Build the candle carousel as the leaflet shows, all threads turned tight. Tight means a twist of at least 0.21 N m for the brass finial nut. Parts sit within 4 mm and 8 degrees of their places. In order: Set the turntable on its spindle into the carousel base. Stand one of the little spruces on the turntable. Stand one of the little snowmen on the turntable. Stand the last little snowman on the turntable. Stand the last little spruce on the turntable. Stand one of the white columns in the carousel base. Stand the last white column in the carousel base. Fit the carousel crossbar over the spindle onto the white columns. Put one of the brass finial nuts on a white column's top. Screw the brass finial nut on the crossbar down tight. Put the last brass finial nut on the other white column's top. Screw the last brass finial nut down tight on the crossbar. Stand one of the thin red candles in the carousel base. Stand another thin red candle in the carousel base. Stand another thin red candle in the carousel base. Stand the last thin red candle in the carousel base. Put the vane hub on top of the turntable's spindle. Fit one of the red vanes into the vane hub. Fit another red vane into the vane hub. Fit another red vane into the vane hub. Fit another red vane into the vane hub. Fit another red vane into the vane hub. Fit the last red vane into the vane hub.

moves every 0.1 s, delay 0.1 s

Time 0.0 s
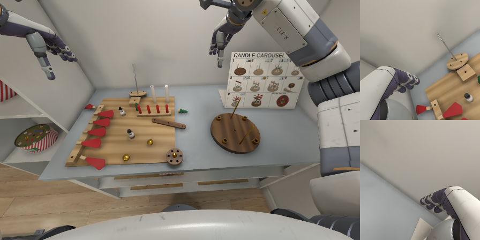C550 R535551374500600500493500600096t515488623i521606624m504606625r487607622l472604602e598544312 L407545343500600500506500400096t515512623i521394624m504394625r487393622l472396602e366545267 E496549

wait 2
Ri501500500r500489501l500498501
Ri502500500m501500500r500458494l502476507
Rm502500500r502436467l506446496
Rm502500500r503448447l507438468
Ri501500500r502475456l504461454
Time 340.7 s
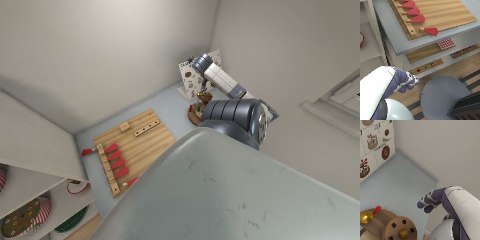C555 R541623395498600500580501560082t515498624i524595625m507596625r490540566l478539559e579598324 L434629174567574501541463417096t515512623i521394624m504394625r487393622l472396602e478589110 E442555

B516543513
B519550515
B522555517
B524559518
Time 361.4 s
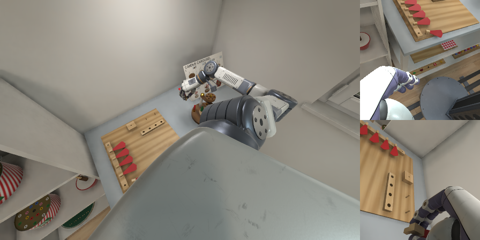C555 R507634386482597514404486475008t515534624i524556625m507557625r490543557l478541552e588586325 L434629174568574501541463417096t515512623i521394624m504394625r487393622l472396602e479588110 E442555

hold
hold
hold
hold
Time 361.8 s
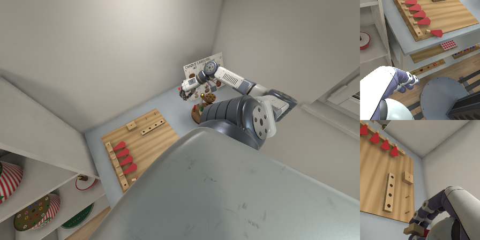C555 R508633387483597514404486475008t515534624i524556626m507558625r490543557l478541552e589586327 L434630174568573501541463417096t515512623i521394624m504394625r487393622l472396602e480589112 E442555

hold
hold
hold
hold
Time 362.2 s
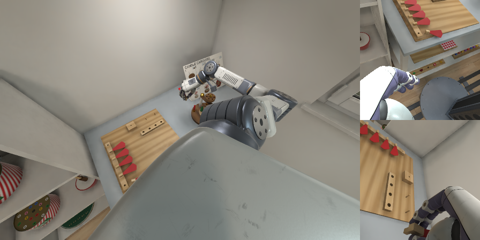C555 R508634387482597514404486475008t515534624i524556626m507558625r490543557l478541552e589586326 L434629174568574501541463417096t515512623i521394624m504394625r487393622l472396602e480589111 E442555

R502492502
R506485504
R516485508
R528492514
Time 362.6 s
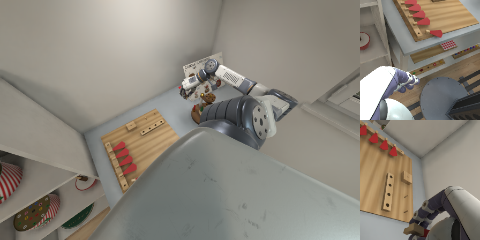C555 R509631387482597514404486475008t515534624i524556626m507558625r490543557l478541552e589585326 L434629174568574501541463417096t515512623i521394624m504394625r487393622l472396602e480589111 E442555

R540499521
R549504526e501497501
R554509529e499495505
R554512529e496495510
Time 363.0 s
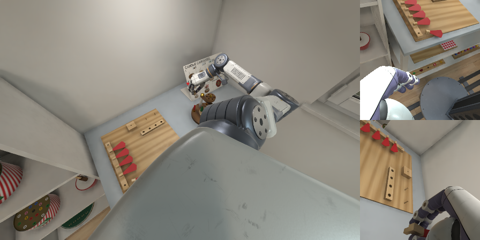C555 R524629395482597514404486475008t515534624i524556626m507558625r490543557l478541552e590585326 L434629174568574501541463417096t515512623i521394624m504394625r487393622l472396602e480589112 E442555

R550515527t500507498i499497499e493496513
R542516523t500508497i499496498m499496498r500500499l501500499
R530515516t501509497m499495498
R517512510r500501499
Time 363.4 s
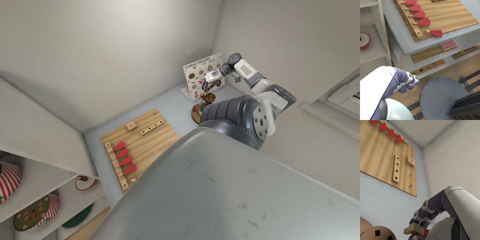C555 R544635406482597514404486475008t514534624i524556626m506558625r490542557l478541552e587583330 L434629174568574501541463417096t515512623i521394624m504394625r487393622l472396602e480589111 E442555

R508507504t501508498
R502503501t501506499m500497499
hold
Rr500499501l500500501
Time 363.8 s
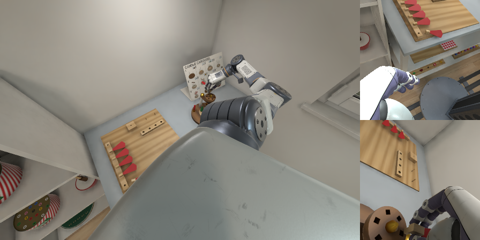C555 R549638409482597514404486475007t514535624i524556625m506556625r490543556l479541551e585583333 L434629174568574501541463417096t515512623i521394624m504394625r487393622l472396602e480589111 E442555

Ri499497500
R500501501500502499500
R498502501499504497500
R497502501499505495500t500506498i499495498m500498499
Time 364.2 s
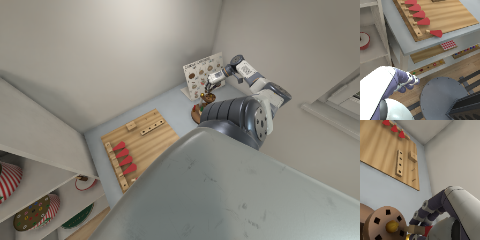C555 R549639409483598514404487476005t515536624i524556626m506555624r490542557l478541552e585583333 L434629174568574501541463417096t515512623i521394624m504394625r487393622l472396602e480589111 E442555

R497503502499505495500
R498503502500504496500
R499504501t501506499
R500505500
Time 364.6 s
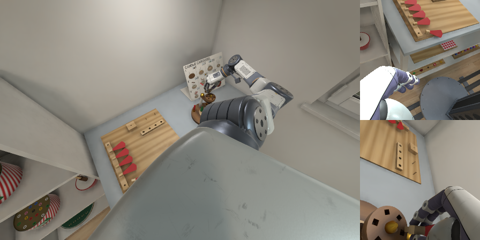C555 R548640410491599514402493483004t514536624i523555625m506555624r490542557l478541552e586583332 L434629174568574501541463417096t515512623i521394624m504394625r487393622l472396602e480589111 E442555

R500505500
R500506500
R500506500
R500505500
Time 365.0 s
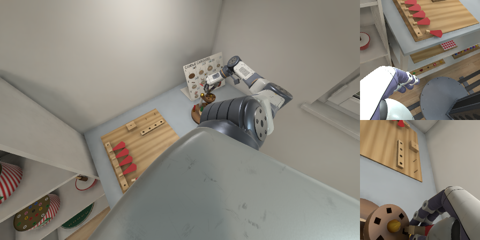C555 R548642410491599514402493483004t513536624i523555625m506555624r490542557l478541552e586583332 L434629174568574501541463417096t515512623i521394624m504394625r487393622l472396602e480589111 E442555

hold
hold
Rt503506498m500499500
hold
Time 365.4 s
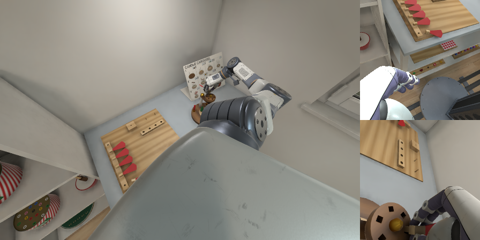C555 R548643410491599514402493483003t513537624i523555625m506554624r490542557l478541552e585584332 L434629174568574501541463417096t515512623i521394624m504394625r487393622l472396602e480589111 E442555

R500498500
R500490500
R498481498500501500500e506492499
R489481492500502500500e510493491
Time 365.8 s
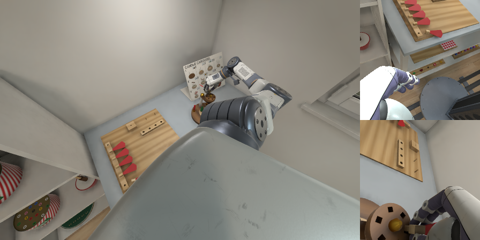C555 R548642410491599514402493483002t514537624i523555625m506554624r490542557l478541552e586583332 L434629174568574501541463417096t515512623i521394624m504394625r487393622l472396602e480589111 E442555

R478487484499504499500
R465498474498507499500
R455505467498511499500e507521473
R449512463498515499500
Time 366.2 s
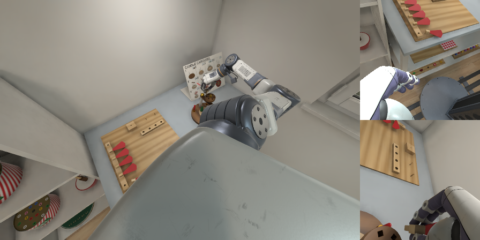C555 R540636404493599513401494489002t515538624i523555625m506554624r490542557l478541552e590583327 L434629174568574501541463417096t515512623i521394624m504394625r487393622l472396602e480589111 E442555

R446515462498517500500
R447519462497519500500
R447522462497520500500t501506498i499494498m500498499
R448524462497521500500t501507498r499501499l500500499
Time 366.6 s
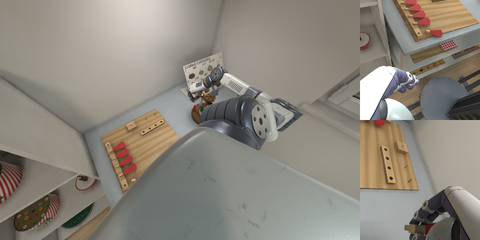C555 R519643388497599511401496512002t515538624i523555625m506554624r490542557l478541552e592590318 L434629174568574501541463417096t515512623i521394624m504394625r487393622l472396602e480589111 E442555

R449525463496522500500
R450527464496522501500t501504499m500498500e478538490
R450528465497522501500r500500499e467553480
R451531466497521501500t500499502i501499501m500498502r501497509l501498508e458559472
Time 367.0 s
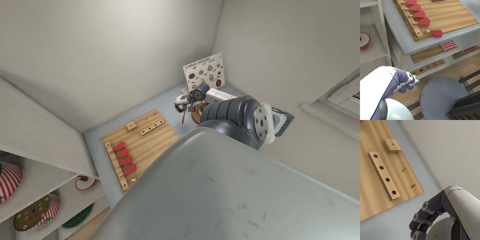C555 R498653372501600506409498541000t515542623i523552624m506553624r489543557l478541551e587598315 L434629174568574501541463417096t515512623i521394624m504394625r487393622l472396602e480589111 E442555

R453533467497520501500
R455537468498518500500t500501501r500498508
R457539469498516500500m500499499
R465535475499511500500t500507498i499496499m500496498r500501499l500500499
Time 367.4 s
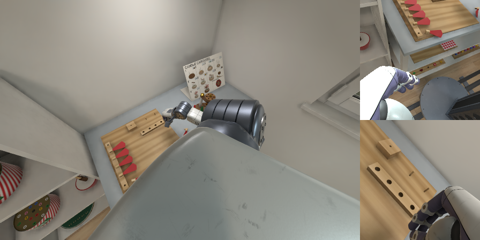C555 R476669357501600501426500567000t515541624i524551625m506551626r490540565l479539559e563625297 L434629174568574501541463417096t515512623i521394624m504394625r487393622l472396602e480589111 E442555

R482521487500506500500t501510496i498494498m500494497r500500497l500500497
Rt500507498i499496499m500496499r500500497l501500497
Rt500503499i499498499m500498499r500500497
Rr500500497l500501498
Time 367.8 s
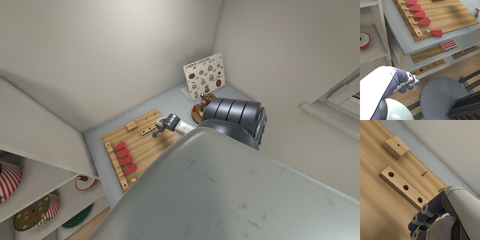C555 R469676352501600501432500573000t515543624i524550625m506550625r490540563l479539557e558629293 L434629174568574501541463417096t515512623i521394624m504394625r487393622l472396602e480589112 E442555

Rm500499499r500501498
hold
hold
R509496504t500500499i500501500m500502500r500500501l501499501
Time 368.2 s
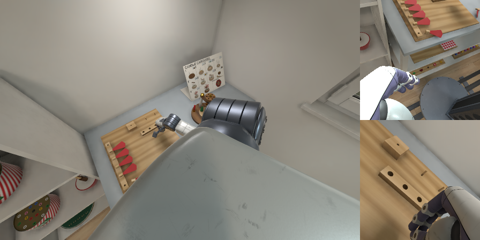C555 R469676352501600501432500573000t515542624i524551625m506550625r490541561l478540555e558629293 L434629174568574501541463417096t515512623i521394624m504394625r487393622l472396602e480589111 E442555

R520491510t500492500i501509501m500510500r500500502l501499503
R531479516500501500500t500487500i500514500m500514500r500499505l500499504
R539466520500502500500t500487500i500515500m500514500l500499504
R543456521500503500500t500491500i500509499r500500502l500500502
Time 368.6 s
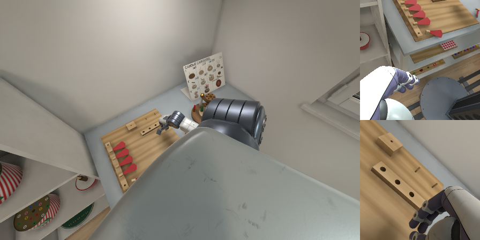C555 R476672355501600501432500573007t515536624i524558626m506558625r490540563l479539557e564626295 L434629174568574501541463417096t515512623i521394624m504394625r487393622l472396602e480589111 E442555

R543452521499503500500i500503500r500500501
R543450521499504500500
R543451522500504500500
R543456522500503500500
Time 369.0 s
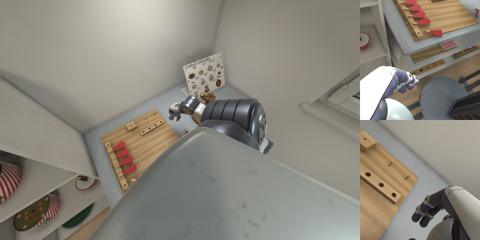C555 R494653364500600500436500577024t515527624i524566625m506567625r490540566l479539559e578615300 L434629174568574501541463417096t515512623i521394624m504394625r487393622l472396602e480589111 E442555

R542463521500502500500
R536475518
R527487513500501500500
R515495508
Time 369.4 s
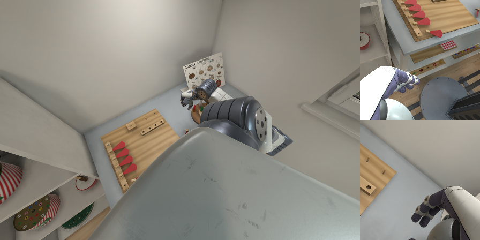C555 R511637373500600500438500579024t515527624i524566625m506567625r490540566l479539559e587606301 L434629174568574501541463417096t515512623i521394624m504394625r487393622l472396602e480589111 E442555

hold
hold
hold
hold
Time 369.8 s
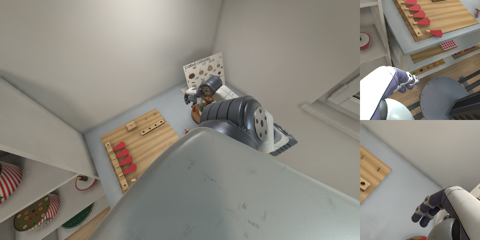C555 R515636375500600500439500579024t515527624i524566625m506567625r490540566l479539559e589604300 L434629174568574501541463417096t515512623i521394624m504394625r487393622l472396602e480589111 E442555

R490501496
R477502491
R462505485
R452507480499500500500
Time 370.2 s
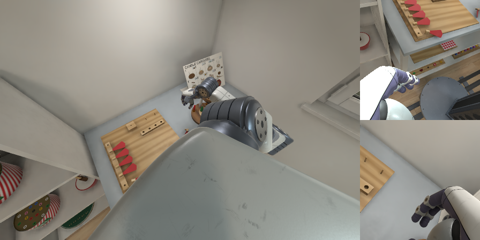C555 R509637372500600500439500579024t515527624i524566625m506567625r490540566l479539559e587606302 L434629174568574501541463417096t515512623i521394624m504394625r487393622l472396602e480589111 E442555

R444511477
R442514476499501501500
R441516475
R441518475
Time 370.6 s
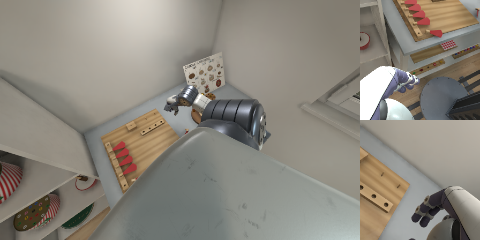C555 R486642362499600499439500579024t515527624i524566625m506567625r490540566l479539559e576614309 L434629174568574501541463417096t515512623i521394624m504394625r487393622l472396602e480589111 E442555

R441519476500500502500
R442520476
R442521475499500501500
R442522475499500501500
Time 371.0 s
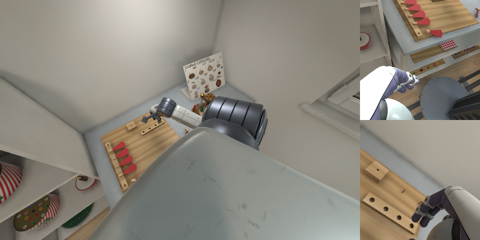C555 R462650353498600499440500580024t515527624i524566625m506567625r490540566l479539559e557625311 L434629174568574501541463417096t515512623i521394624m504394625r487393622l472396602e480589111 E442555

R442522475499500502500
R442522476
R442522476499501502500
R442522475e453505493
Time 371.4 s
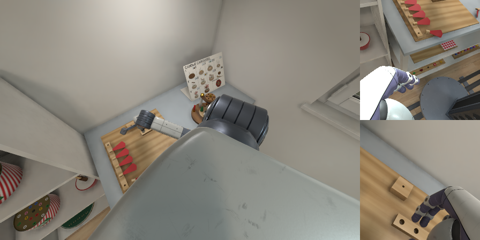C555 R437659342496600498440500580024t515527624i524566625m506567625r490540566l479539559e535632306 L434629174568574501541463417096t515512623i521394624m504394625r487393622l472396602e480589111 E442555

R443521475e456498505
R442520476500500501500e456493513
R442520476499500502500e454489518
R442519476e452484521
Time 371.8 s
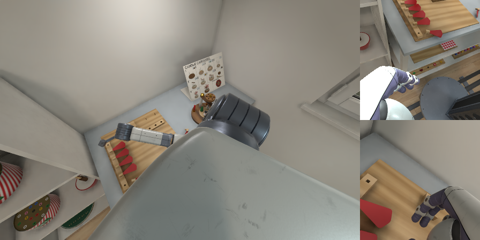C555 R413668332495600497440500580024t515527624i524566625m506567625r490540566l479539559e516632307 L434629174568574501541463417096t515512623i521394624m504394625r487393622l472396602e480589111 E442555

R446516478e451483512
R452513481e453486496
R463509484e464490488
R474506488e475493489
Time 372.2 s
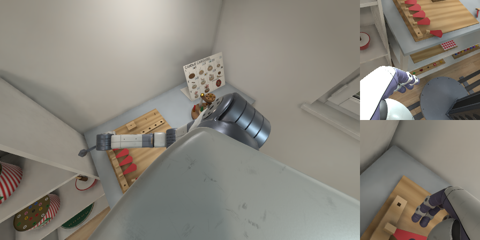C555 R392674323495600496440500580024t515527624i524566625m506567625r490540566l479539559e496626310 L434629174568574501541463417096t515512623i521394624m504394625r487393622l472396602e480589111 E442555

R487502494e488496495
hold
R500500501
hold
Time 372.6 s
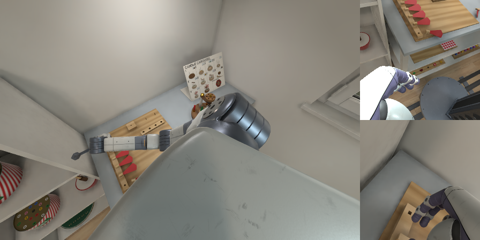C555 R387675321494600496440500580024t515527624i524566625m506567625r490540566l479539559e488624308 L434629174568574501541463417096t515512623i521394624m504394625r487393622l472396602e480589111 E442555

hold
R501509499500500501500
R501519500
R502525500
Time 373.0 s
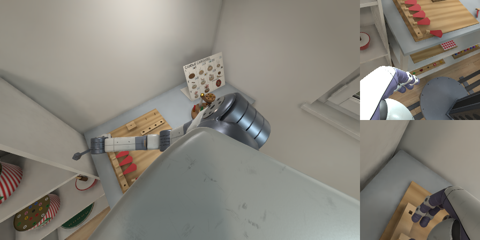C555 R387678321493600496440499580024t515527624i524566625m506567625r490540566l479539559e489624308 L434629174568574501541463417096t515512623i521394624m504394625r487393622l472396602e480589111 E442555

R500523500
R500520499
R500515500
R500508500
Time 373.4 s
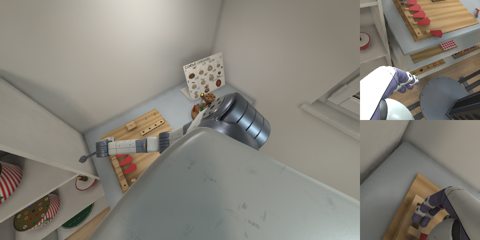C555 R387687321493600496440499580024t515527624i524566625m506567625r490540566l479539559e488624305 L434629174568574501541463417096t515512623i521394624m504394625r487393622l472396602e480589111 E442555

hold
hold
Rt500504500i500495500m500496500
hold
Ri500495500m500496500
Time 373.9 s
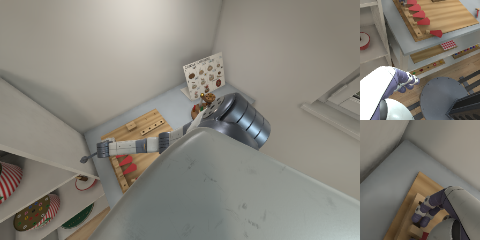C555 R387688321493600496440499580023t515527624i524565625m506566625r490540566l479539559e488624305 L434629174568574501541463417096t515512623i521394624m504394625r487393622l472396602e480589111 E442555

Rt500504500i500495500m500496500
Ri500495500m500496500
Rt500504500i500494500m500496500
Rt500504500i500494500m500496500
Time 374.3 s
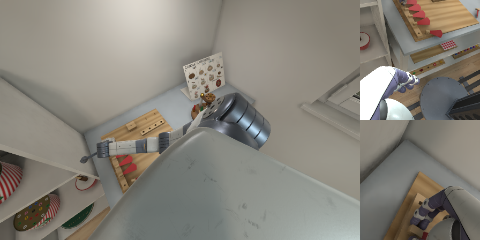C555 R387688321493600496440499580013t515532624i524558626m506561625r490540566l479539559e488624305 L434629174568574501541463417096t515512623i521394624m504394625r487393622l472396602e480589111 E442555

Rt500504500i500499499m500496500
Rt500499500i499500499m500496500
Rt500503499i499496499m500500499
Rt500507498i499493499m500499499r500500499l500500499
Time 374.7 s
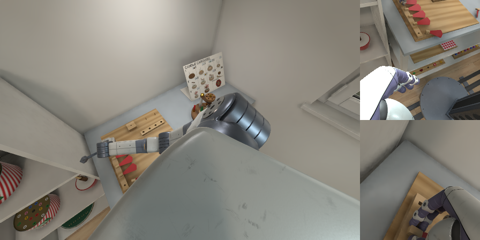C555 R387688321493600496440499580009t515533625i524557626m506557625r490540566l479539559e488624305 L434629174568574501541463417096t515512623i521394624m504394625r487393622l472396602e480589111 E442555

Rt501512497i499491498m500497498r500500497l500500497
Rl501500497
Rm499496498r500500497
Rr500500497l501501498
